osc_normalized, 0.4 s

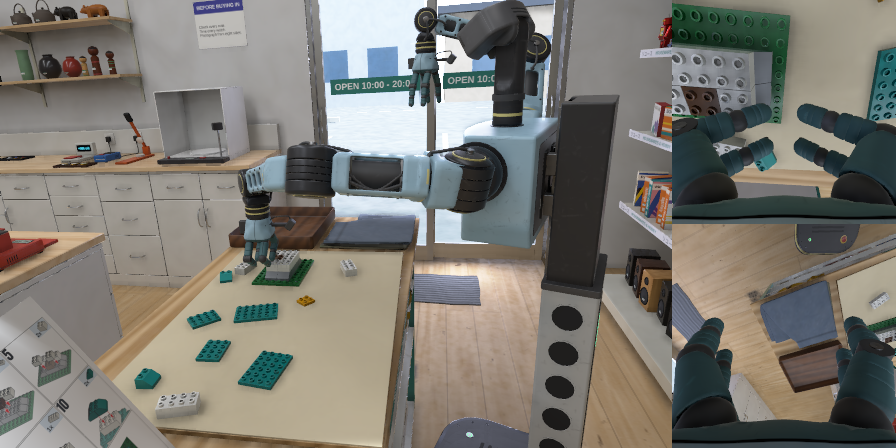R 359 -311 426, 0 0 -100, 0 100 0, 112, tips 19 -66 131, 19 66 131, -19 66 131, -19 -66 131. L 572 246 65, 1 0 -100, -42 91 0, 20, tips 19 18 109, 19 -18 109, -19 -17 109, -19 17 108. Base. Camera -171 1039 518, 52 -80 -31, -85 -53 -6

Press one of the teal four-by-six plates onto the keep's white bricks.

[-0.002, 0.006, 0.002, 0.000, 0.000, 0.000, -1.00, 0.000, 0.000, 0.000, 0.000, 0.000, 0.000, 0.000, 0.000, 0.000, 0.000, 0.000, 0.000, -0.292, 0.468, -0.091, -0.002, 0.003, 0.202, 0.65, 0.000, 0.000, 0.000, 0.000, -0.001, 0.008, 0.000, -0.001, 0.008, 0.000, 0.001, 0.008, 0.000, 0.000, 0.000]
